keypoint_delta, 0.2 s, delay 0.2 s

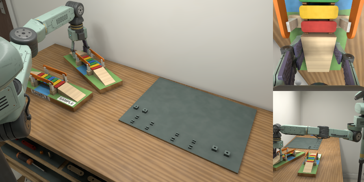R -295 630 1182, 0 100 0, -79 0 -62, 57. Base. Camera 693, 1 60 80, 100 -2 0

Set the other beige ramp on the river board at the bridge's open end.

R500511499494500495509501507 B500500500
